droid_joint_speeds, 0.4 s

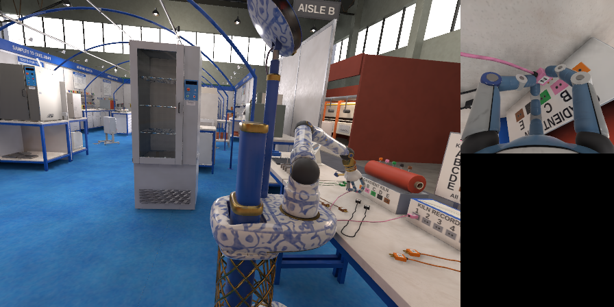R joints -76 62 -59 88 60 37 -12, 574 354 894, 45 6 -89, 86 23 45, 17, tips 0 -10 133, 23 10 146, -13 3 144. Torso joints 540. Base. Camera -327 -796 1325, 11 97 -20, 99 -10 6

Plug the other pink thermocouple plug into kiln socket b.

[0.06, 0.02, 0.00, -0.09, -0.03, 0.07, 0.03, 0.99, 0.000, 0.000, 0.000, 0.000, 0.000, 0.000, 0.000, 0.000, 0.000, 0.000, 0.000, 0.000, 0.000]
